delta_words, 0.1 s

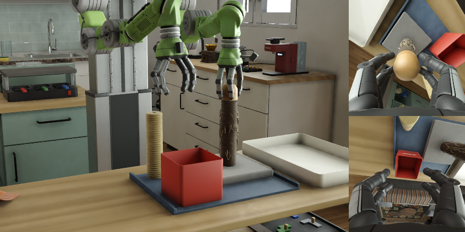R 1 232 1427, 8 99 -11, 82 -1 58, 70, tips 18 -43 147, 18 43 147, -18 43 147, -18 -43 147. L 179 272 1576, 0 100 0, -42 0 -91, 50, tips 18 33 146, 18 -33 146, -18 -33 146, -18 33 146. Base. Camera 556, 0 22 98, 100 1 0

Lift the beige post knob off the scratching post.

R right 0 close 1t500500500i500500500m500500500r500499500 L away 1 ccw 1 close 8t500496500i500505500m500505500r500495500 B500500500
